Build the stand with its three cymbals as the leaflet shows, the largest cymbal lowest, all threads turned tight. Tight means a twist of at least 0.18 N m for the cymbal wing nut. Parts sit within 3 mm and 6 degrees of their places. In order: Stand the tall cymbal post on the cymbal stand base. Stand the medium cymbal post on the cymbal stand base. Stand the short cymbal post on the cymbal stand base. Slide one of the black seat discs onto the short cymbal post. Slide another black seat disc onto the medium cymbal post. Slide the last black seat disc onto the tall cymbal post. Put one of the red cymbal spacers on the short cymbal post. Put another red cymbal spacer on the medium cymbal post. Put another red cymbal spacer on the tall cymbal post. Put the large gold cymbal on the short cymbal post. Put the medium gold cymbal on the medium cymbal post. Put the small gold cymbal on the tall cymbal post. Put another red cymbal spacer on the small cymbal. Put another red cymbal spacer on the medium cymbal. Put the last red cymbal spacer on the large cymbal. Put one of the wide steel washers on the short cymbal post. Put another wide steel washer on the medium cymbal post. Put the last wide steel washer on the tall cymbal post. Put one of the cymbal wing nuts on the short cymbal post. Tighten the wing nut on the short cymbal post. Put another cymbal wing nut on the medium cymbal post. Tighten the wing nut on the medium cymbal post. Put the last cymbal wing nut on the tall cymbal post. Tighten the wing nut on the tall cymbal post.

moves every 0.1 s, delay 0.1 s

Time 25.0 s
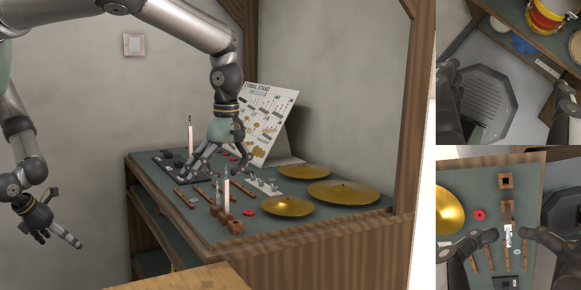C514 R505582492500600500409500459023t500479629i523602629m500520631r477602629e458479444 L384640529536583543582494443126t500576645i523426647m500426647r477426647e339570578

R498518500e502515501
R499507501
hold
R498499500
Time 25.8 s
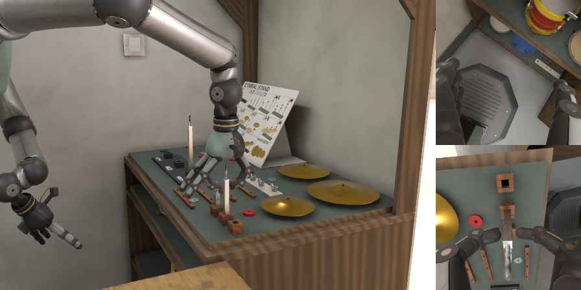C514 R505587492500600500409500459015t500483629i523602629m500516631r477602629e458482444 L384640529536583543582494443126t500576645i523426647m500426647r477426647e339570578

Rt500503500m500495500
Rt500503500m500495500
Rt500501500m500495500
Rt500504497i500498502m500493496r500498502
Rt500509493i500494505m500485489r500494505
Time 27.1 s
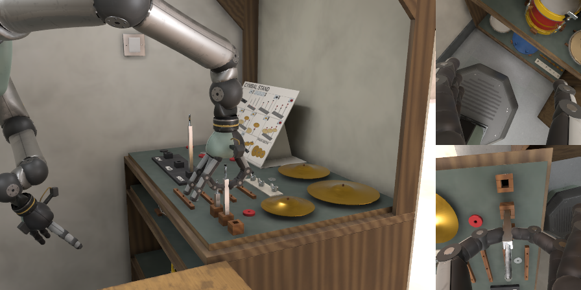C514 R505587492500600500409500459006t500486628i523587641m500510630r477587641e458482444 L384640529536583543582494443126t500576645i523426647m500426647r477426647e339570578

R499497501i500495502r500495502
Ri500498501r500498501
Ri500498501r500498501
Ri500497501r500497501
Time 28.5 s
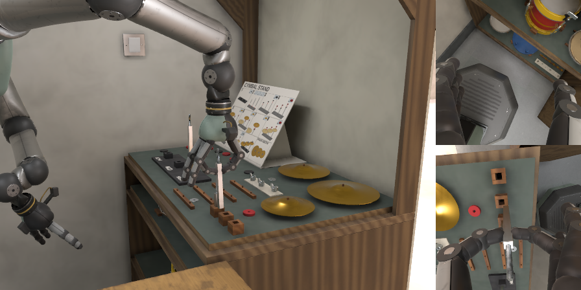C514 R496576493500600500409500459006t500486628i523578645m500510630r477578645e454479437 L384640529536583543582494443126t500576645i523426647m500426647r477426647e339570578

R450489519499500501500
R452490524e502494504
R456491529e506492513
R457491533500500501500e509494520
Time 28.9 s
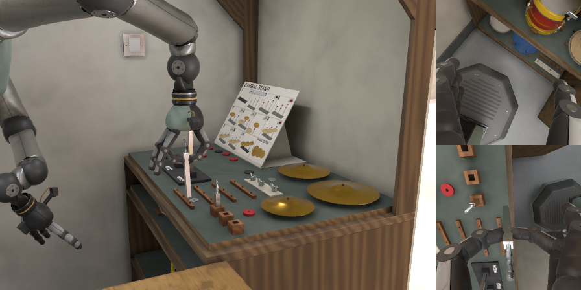C514 R476572502500600499409500459006t500486628i523578645m500510630r477578645e455477438 L384640529536583543582494443126t500576645i523426647m500426647r477426647e339570578

R460492537e512494527
R463494539500500502500e513487535
R466495543e513482544
R471495546e512486548
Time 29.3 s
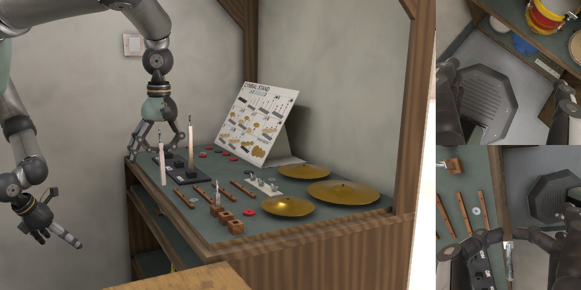C514 R459570517499600499409498460006t500486628i523578645m500510630r477578645e460472453 L384640529536583543582494443126t500576645i523426647m500426647r477426647e339570578

R475496548e510492550
R478498549e508497551
R481498550e504497553
R484499551500500501500e501499554
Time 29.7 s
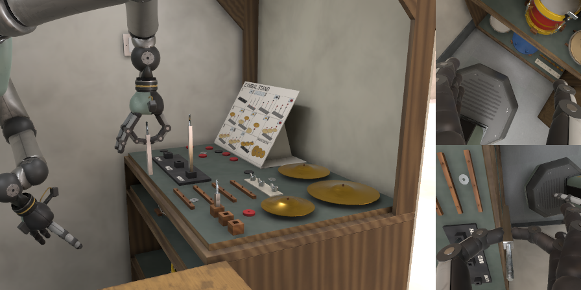C514 R449569538498600499409498460006t500486628i523578645m500510630r477578645e463469476 L384640529536583543582494443126t500576645i523426647m500426647r477426647e339570577

R488500552e498501552
R491500553e495502551
R495501553e492503549
R500501552e489504548
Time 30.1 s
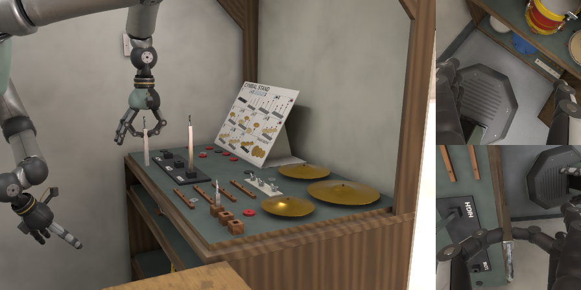C514 R444569561497600498409496460006t500486628i523578645m500510630r477578645e460470498 L384640529536583543582494443126t500576645i523426647m500426647r477426647e339570577

R505502552500500501500e487505545
R510502551
R515503550
R520504548
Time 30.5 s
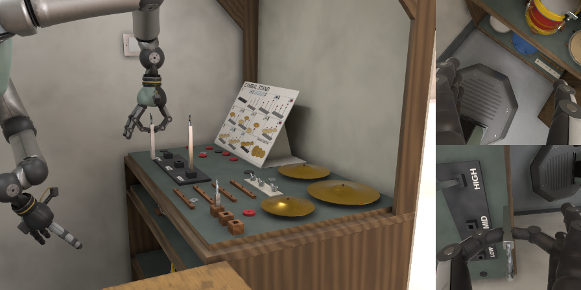C514 R447571583495600497409495460006t500486628i523578645m500510630r477578645e453473519 L384640529536583543582494443126t500576645i523426647m500426647r477426647e339570577

R525504546m500478484
R528505543500500500500e466512549
R527504535e464516546
R524502528e463522541
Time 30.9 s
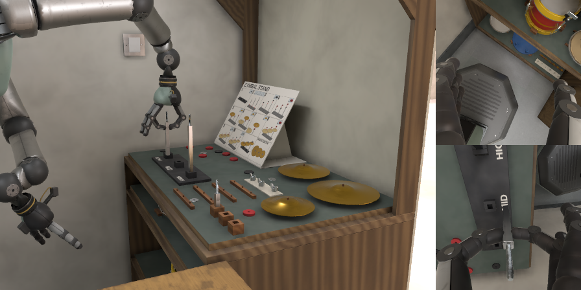C514 R457573603494600497409493459006t500486628i523578645m500510630r477578645e439478539 L384640529536583543582494443126t500576645i523426647m500426647r477426647e339570577

R514500516e474517527
R506498507
hold
hold
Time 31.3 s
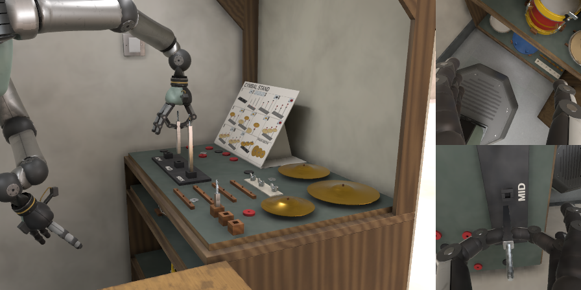C514 R462574609495600497409494459006t500486628i523578645m500510630r477578645e432483546 L384640529536583542582493443126t500576645i523426647m500426647r477426647e339570577

hold
hold
R498499498
R498499497
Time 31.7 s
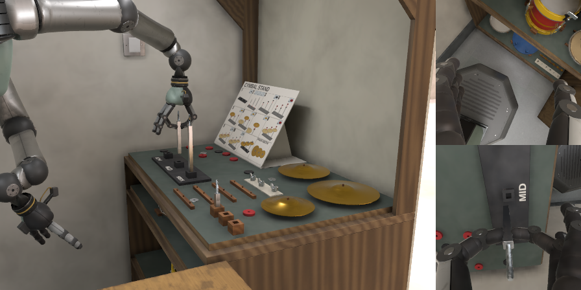C514 R463574609495600497409494460006t500486628i523578645m500510630r477578645e432482545 L384640529536583542582494443126t500576645i523426647m500426647r477426647e339570577

hold
hold
hold
R499503491
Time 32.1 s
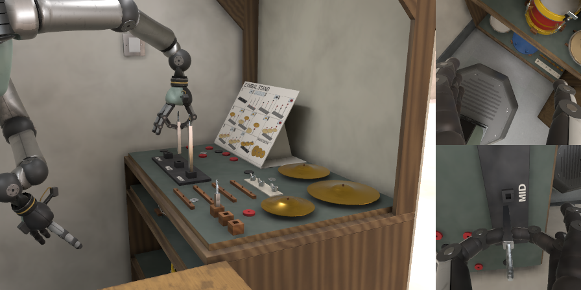C514 R463574609495600497409494460006t500486628i523578645m500510630r477578645e433482545 L384640529536583542582494443126t500576645i523426647m500426647r477426647e339570577

R499506484500500499500
R500508483
R499508488
R498506494500499500500
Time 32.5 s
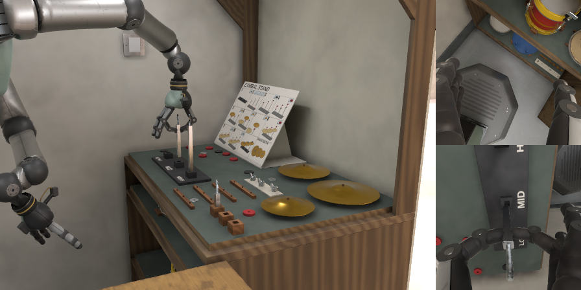C514 R463577603496600497409495460006t500486628i523578645m500510630r477578645e440481538 L384640529536583543582494443126t500576645i523426647m500426647r477426647e339570577

R498502498
R498500500
hold
R499499499
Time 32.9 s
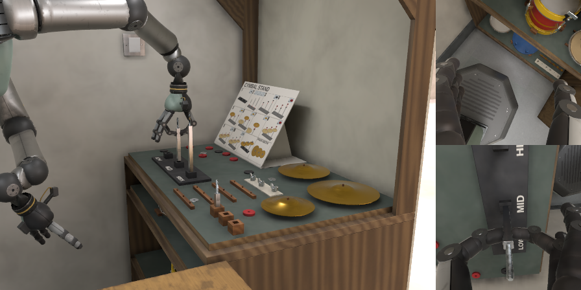C514 R463579603496600497409495459006t500486628i523578645m500510630r477578645e440482538 L384640529536583542582494443126t500576645i523426647m500426647r477426647e339570577

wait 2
Rt500512493
hold
R498500501
R498502502
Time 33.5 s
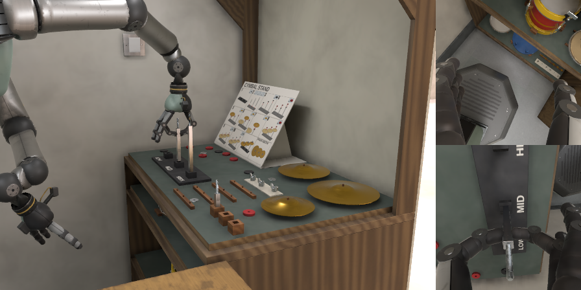C514 R463579603496600497409495459006t500486628i523578645m500510630r477578645e440482539 L384640529536583542582494443126t500576645i523426647m500426647r477426647e339570577

R498503501
R498502500
R499501500
R499501500
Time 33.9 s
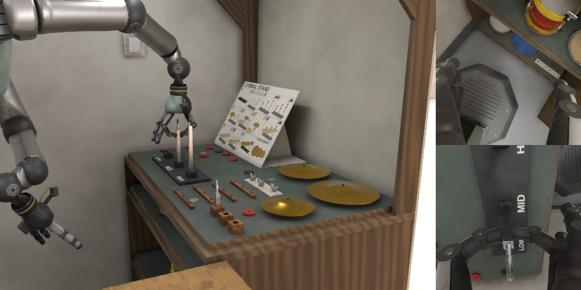C514 R463580604496600497409495459006t500486628i523578645m500510630r477578645e439483539 L384640529536583542582494443126t500576645i523426647m500426647r477426647e339570577

R498501500
R498502499
R499504499
R499504499
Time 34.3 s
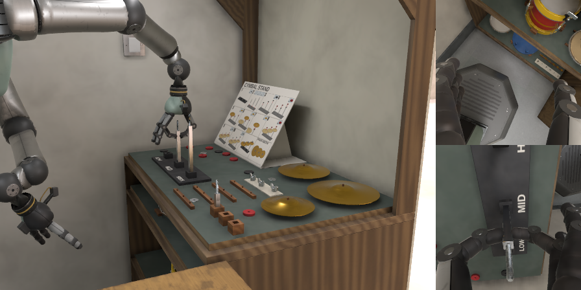C514 R463582604496600497409495459006t500486628i523578645m500510630r477578645e438484540 L384640529536583542582494443126t500576645i523426647m500426647r477426647e339570577

R498502499
hold
hold
hold
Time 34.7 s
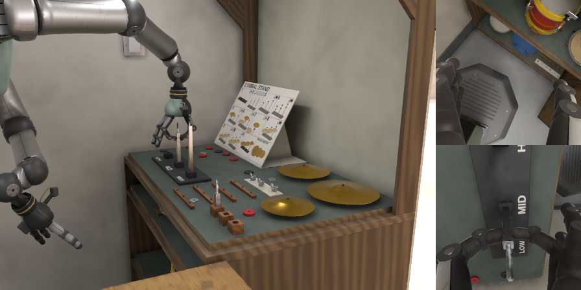C514 R463583604496600497409495459006t500486628i523578645m500510630r477578645e439485540 L384640529536583542582494443126t500576645i523426647m500426647r477426647e339570577

R499501499
R499504499
R499506499
R499506499t500509495m500483488
Rt500503499m500493497
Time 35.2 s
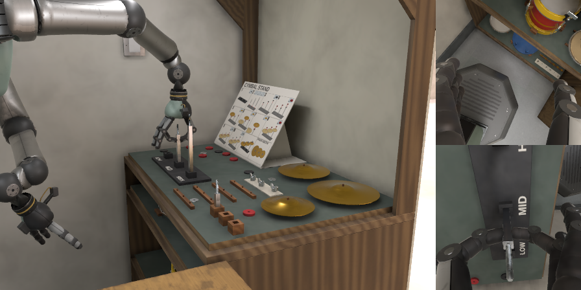C514 R463585604496600497409495459006t500486628i523578645m500510630r477578645e438486540 L384640529536583543582494443126t500576645i523426647m500426647r477426647e339570577

Rt500499500m500500501
R499503499
Rt500499500m500501500
Rt500499500
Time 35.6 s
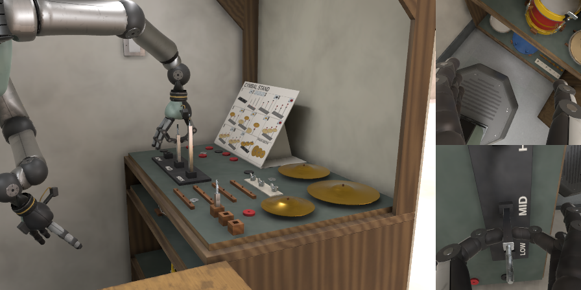C514 R463586604496600497409495459009t500485628i523578645m500512631r477578645e438487540 L384640529536583542582494443126t500576645i523426647m500426647r477426647e339570577

Rt500497500m500503499
Rt500494501i500508496m500506500r500508496
Ri500514492m500506500r500514492
Rt500498500i500518488m500503500r500518488
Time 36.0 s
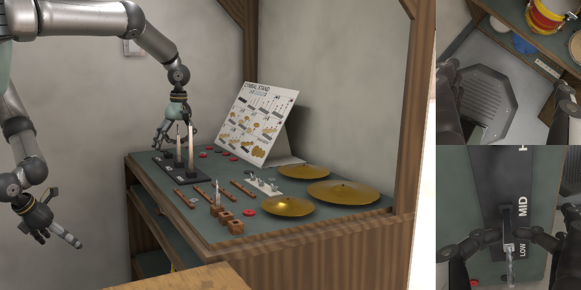C514 R463586604496600497409495459017t500481629i523582643m500516631r477582643e438487540 L384640529536583542582494443126t500576645i523426647m500426647r477426647e339570577

Ri500513491r500513491
Rt500501500i500510493r500510493
Ri500506496r500506496
Ri500504496r500504496
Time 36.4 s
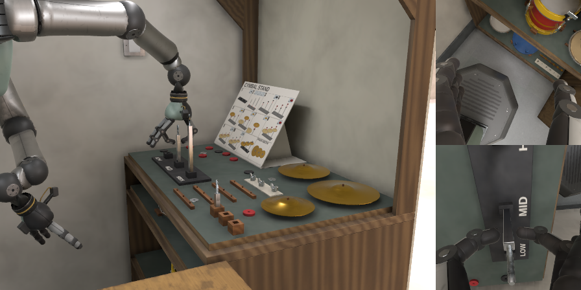C514 R463586604496600497409495459019t500480629i523599632m500518631r477599632e438487540 L384640529536583542582494443126t500576645i523426647m500426647r477426647e339570577

Ri500502498
R499497499r500501498
R499483499r500502498
R499468499r500502498
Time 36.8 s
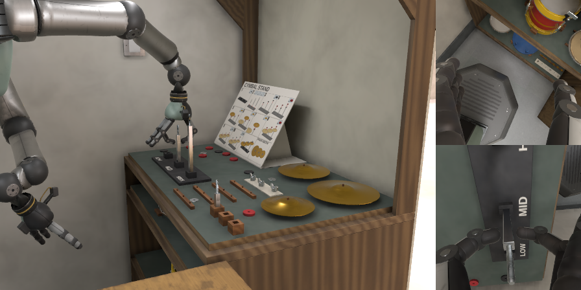C514 R463585604496600497409495459019t500481629i523599632m500518631r477598633e439485540 L384640529536583542582494443126t500576645i523426647m500426647r477426647e339570577

R499459499
R497457497
R492459486r500505495
R486463473
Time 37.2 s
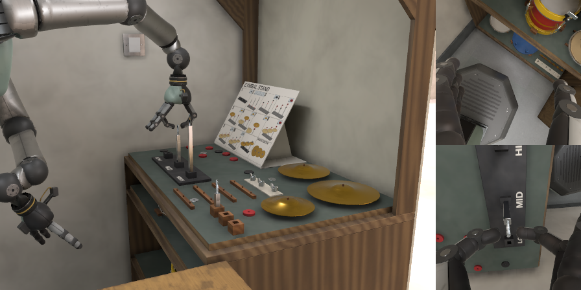C514 R462568603496600498409496459019t500481629i523599632m500518630r477597634e442473534 L384640529536583542582494443126t500576645i523426647m500426647r477426647e339570577

R486471461500500500500e524469456
R488477453t500499500m500501500e522469450
R492485448500500500500e520477449
R496490445e519486448
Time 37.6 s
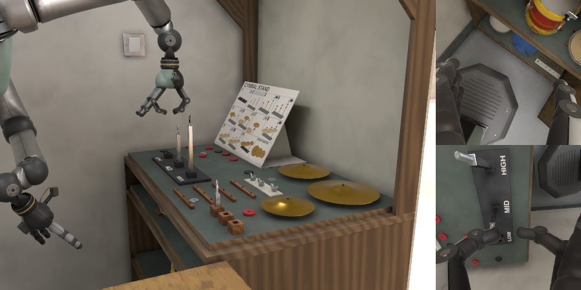C514 R457556585497600498409497459020t500480629i523599632m500518631r477598633e452460513 L384640529536583542582494443126t500576645i523426647m500426647r477426647e339570577

R502495445500500500500e516492448
R506499446
R509502447
R511504447
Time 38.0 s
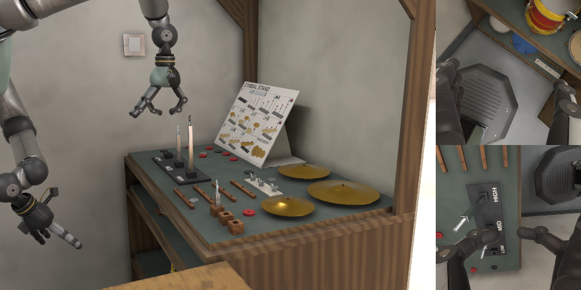C514 R460555562498600499409498459021t500480629i523599632m500518631r477598633e459458490 L384640529536583543582494443126t500576645i523426647m500426647r477426647e339570577

R514507448500501500500
R516509449t500499500m500501500
R518511451500500499500e499505458
R519513452
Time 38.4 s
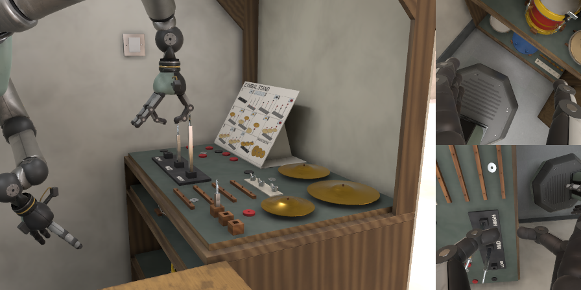C514 R467558540498600500409498459021t500480629i523599632m500519631r477598633e460461469 L384640529536583543582494443126t500576645i523426647m500426647r477426647e339570577

R522515454
R524518457
R527522459
R529524463500500499500
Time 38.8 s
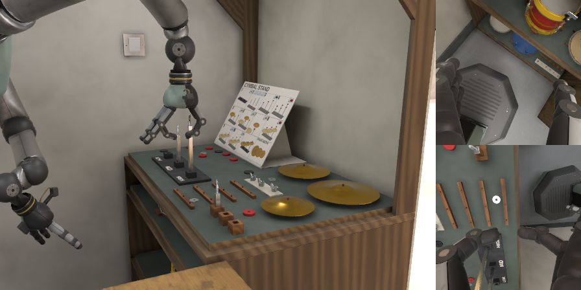C514 R478566520498600500409498459022t500479629i523599632m500519631r477598633e459466454 L384640529536583543582494443126t500576645i523426647m500426647r477426647e339570577

R531527466e499521482
R531528471500500498500t500499500e501524489
R529526478e503524497
R524521485e503519501
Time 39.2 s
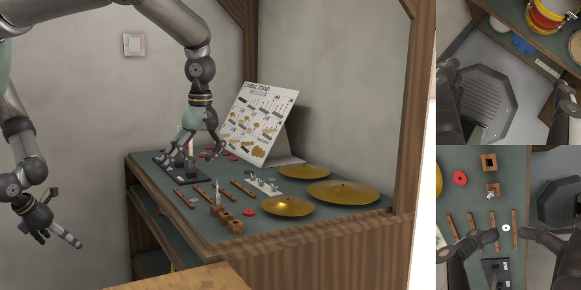C514 R492578507499600500409499459023t500479629i523599632m500519631r477598633e459476449 L384640529536583543582494443126t500576645i523426647m500426647r477426647e339570578

R514513492e502513501
hold
hold
hold
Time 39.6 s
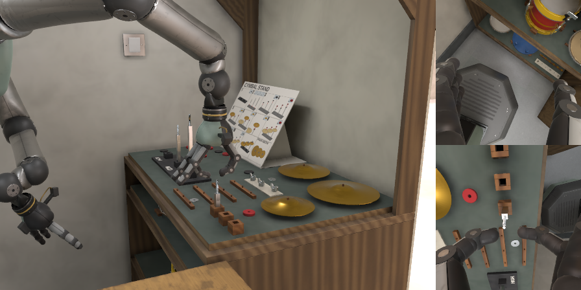C514 R498583504500600500409500459023t500479629i523599632m500519631r477598633e460479449 L384640529536583543582494443126t500576645i523426647m500426647r477426647e339570578

hold
hold
R499499501
R498498502
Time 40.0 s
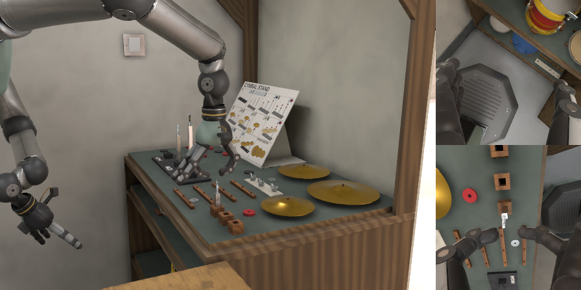C514 R498583504500600500409500459023t500478629i523599632m500519631r477598633e460479449 L384640529536583543582494443126t500576645i523426647m500426647r477426647e339570577

R498498502
hold
hold
hold
R502510500
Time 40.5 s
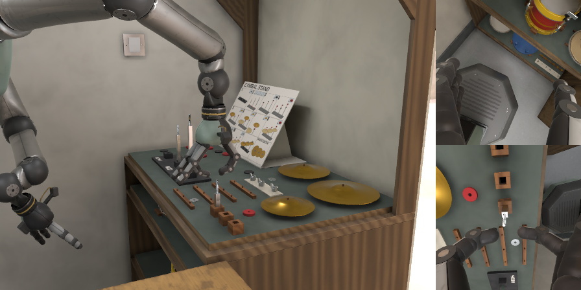C514 R498583504500600500409500459023t500478629i523599632m500519631r477598633e460479449 L384640529536583543582494443126t500576645i523426647m500426647r477426647e339570578

R504521501
R503528501
R501529501
R499528500
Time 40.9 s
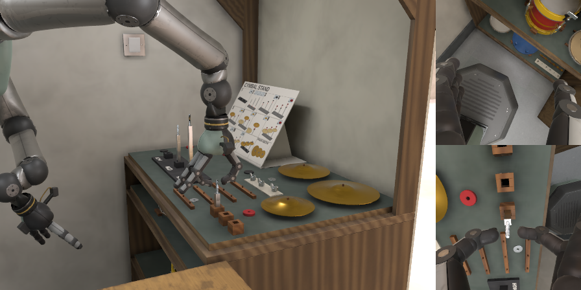C514 R499592505500600500409500459023t500478629i523599632m500519631r477598633e461484453 L384640529536583543582494443126t500576645i523426647m500426647r477426647e339570578

R498524499
R498513500
R498503501
hold
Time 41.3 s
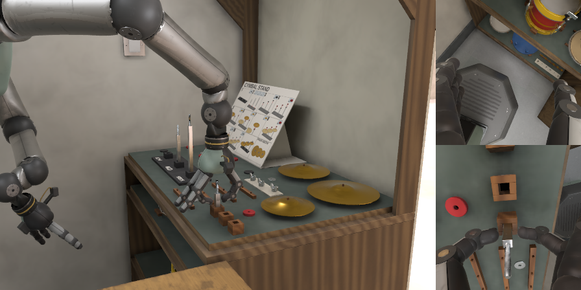C514 R499601505500600500409500459023t500478629i523599632m500519631r477598633e462488455 L384640529536583543582494443126t500576645i523426647m500426647r477426647e339570578

Rt500502500m500498500
Rt500505500m500495500
Rm500495500
Rt500504500m500495500
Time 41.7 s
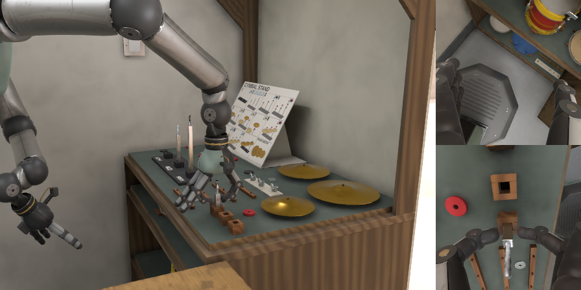C514 R499601505500600500409500459018t500481629i523599632m500517631r477598633e462488455 L384640529536583543582494443126t500576645i523426647m500426647r477426647e339570578

Rt500503500m500495500
Rt500503500m500495500
Rt500503500m500495500
Rt500499499m500499499
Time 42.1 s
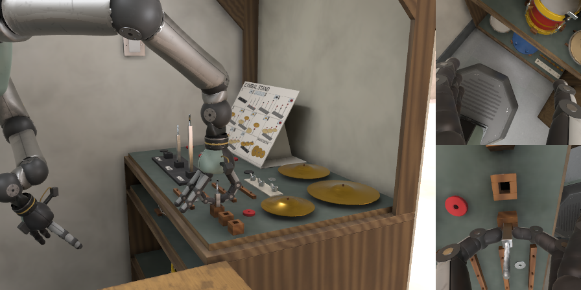C514 R499601505500600500409500459009t500484629i523599632m500511631r477598633e462488455 L384640529536583543582494443126t500576645i523426647m500426647r477426647e339570578

Rt500504497i500502499m500491495r500503497
R499499500t500510494i500499501m500484489r500501500
Rt500513491i500495504m500480485r500497502
Rt500512492i500494505m500481486r500495504
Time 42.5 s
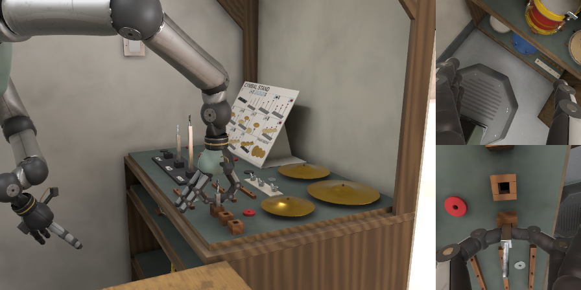C514 R499601505500600500409500459006t500486628i523598633m500510630r477597634e462488455 L384640529536583543582494443126t500576645i523426647m500426647r477426647e339570577

Rt500513493i500493505m500479486r500493505
Ri500494504r500493505
Ri500495504
R499497500i500494504m500478485r500495503
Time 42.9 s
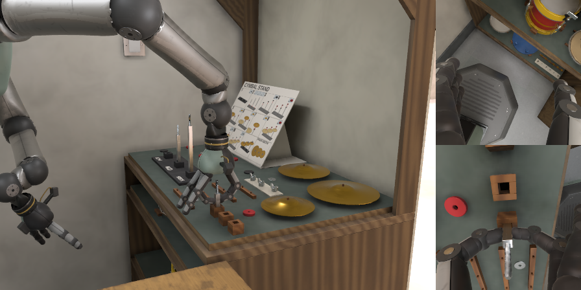C514 R499601505500600500409500459006t500486628i523591639m500510630r477589640e462488455 L384640529536583543582494443126t500576645i523426647m500426647r477426647e339570578

R499491500
R499485501
R499482501r500497502
R500482502
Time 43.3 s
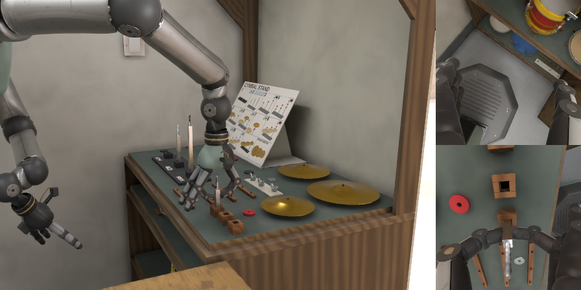C514 R499596505500600500409500459006t500486628i523586642m500510631r477586642e461486453 L384640529536583543582494443126t500576645i523426647m500426647r477426647e339570578

R503481508500502500500
R507479516499503500500
R511476527499504500500i500499500m500478484r500501499
R515473535500505501500e507488536
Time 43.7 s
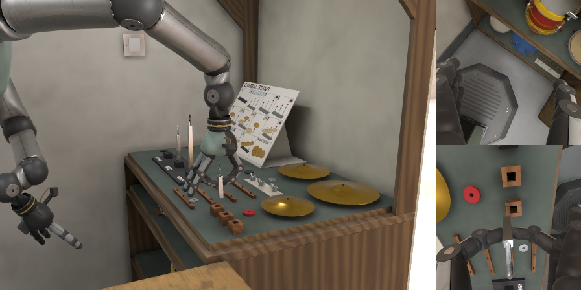C514 R502587512500600500407500463006t500486628i523585642m500510631r477584643e463482458 L384640529536583543582494443126t500576645i523426647m500426647r477426647e339570578

R517472537500506501500i500498501r500500499
R517472538499506501500i500496502r500498501
R516473537499505501500r500496502
R516474536500505500500
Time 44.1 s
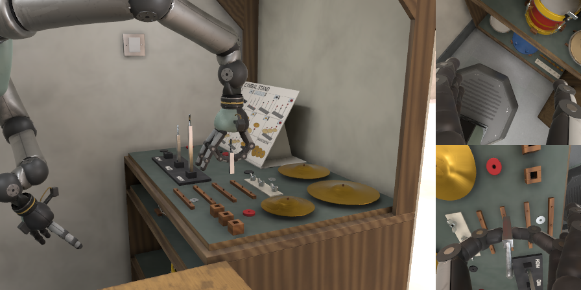C514 R510576528498600499404497471006t500486628i523582644m500510631r477583643e464478477 L384640529536583543582494443126t500576645i523426647m500426647r477426647e339570577

R513477531500505500500
R509483522i500498501r500498501
R504490512500501500500
R500496503500501499500
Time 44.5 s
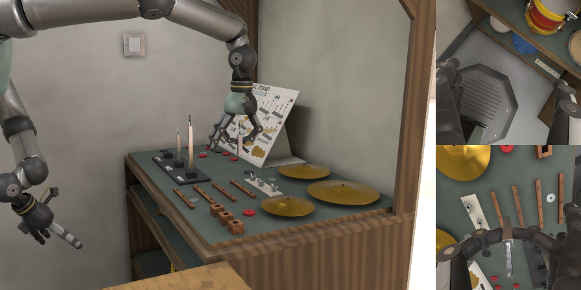C514 R514569538497600500403497475006t500486628i523580645m500510631r477580645e463477490 L384640529536583543582494443126t500576645i523426647m500426647r477426647e339570577

hold
hold
hold
hold
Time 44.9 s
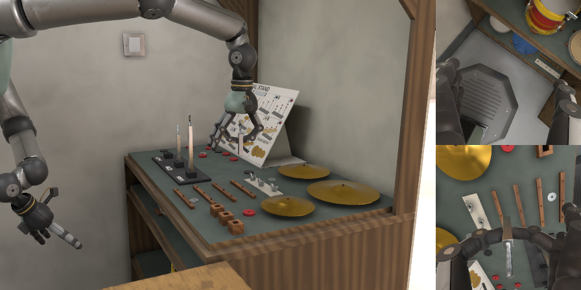C514 R514569538498600500403498476006t500486628i523580645m500510631r477580645e463477489 L384640529536583543582494443126t500576645i523426647m500426647r477426647e339570577

R498499501
hold
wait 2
B501500504
B505499517
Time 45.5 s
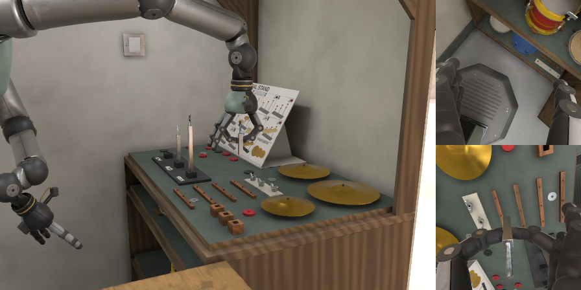C514 R514569538498600499403498476006t500486628i523580645m500510631r477580645e464477490 L384640529536583543582494443126t500576645i523426647m500426647r477426647e339570578

B511498534
B516497549
B520496560
B522496565
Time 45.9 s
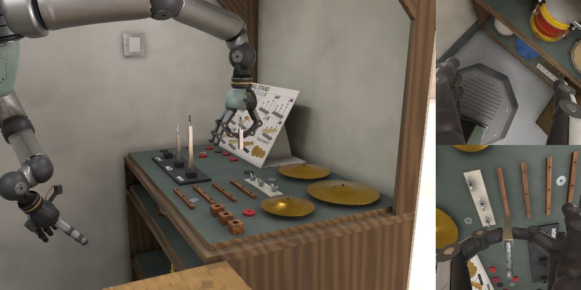C514 R515569561498600499406498465006t500486628i523580645m500510631r477580645e471477511 L387640537531583546588494453126t500576645i523426647m500426647r477426647e336570581

B522496565
B519496558
R496496498500500500500 B515497549
B510498534
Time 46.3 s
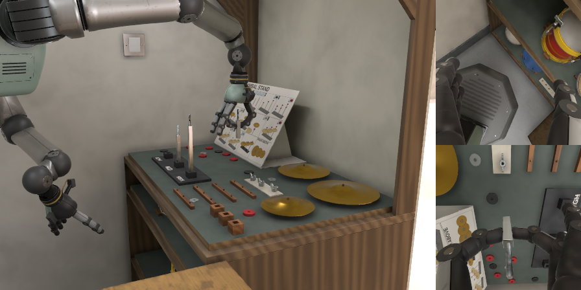C514 R512569598498600499414497448006t500486628i523580645m500510631r477580645e478476539 L391640551522583551595494470126t500576645i523426647m500426647r477426647e333570584

B505499517
hold
hold
hold
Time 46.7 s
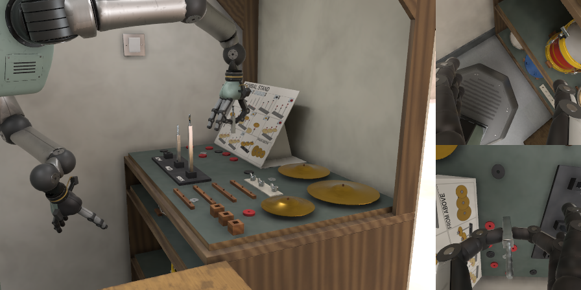C514 R510569607498600498417497445006t500486628i523580645m500510631r477580645e479476544 L391640554520583552596494474126t500576645i523426647m500426647r477426647e332570585

hold
hold
R486492507500501500500
R472485514500502500500 L499499499
